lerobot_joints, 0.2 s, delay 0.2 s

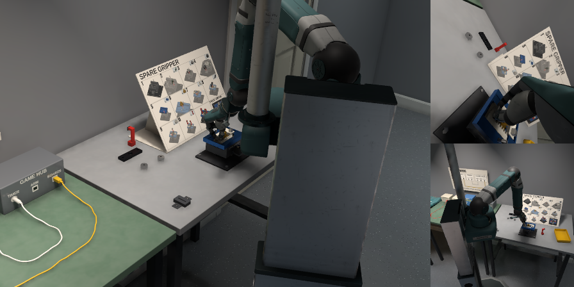R joints -39 65 109 -32 -29, 459 318 94, 24 -18 -95, 47 88 -5, 1, tips 15 37 125, 16 61 125, 7 44 64. Torso joints 909. Base. Camera -1239 134 1017, 87 10 -49, 14 -99 6
{"j1.pos": -38.9, "j2.pos": 65.1, "j3.pos": 109.3, "j4.pos": -32.2, "j5.pos": -29.0, "grip.pos": 1, "thumb_x.pos": 14.6, "thumb_y.pos": 37.1, "thumb_z.pos": 124.9, "index_x.pos": 15.6, "index_y.pos": 61.2, "index_z.pos": 125.3, "middle_x.pos": 7.0, "middle_y.pos": 44.5, "middle_z.pos": 63.9, "t1.pos": 909.4, "forward.pos": 0.0, "left.pos": 0.0, "turn_left.pos": 0.0}

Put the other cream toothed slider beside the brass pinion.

{"j1.pos": -38.9, "j2.pos": 65.1, "j3.pos": 109.2, "j4.pos": -32.2, "j5.pos": -29.0, "grip.pos": 15, "thumb_x.pos": 14.6, "thumb_y.pos": 25.2, "thumb_z.pos": 123.9, "index_x.pos": 14.7, "index_y.pos": 67.2, "index_z.pos": 125.3, "middle_x.pos": 7.0, "middle_y.pos": 41.5, "middle_z.pos": 69.2, "t1.pos": 909.4, "forward.pos": -0.2, "left.pos": 0.0, "turn_left.pos": 0.0}
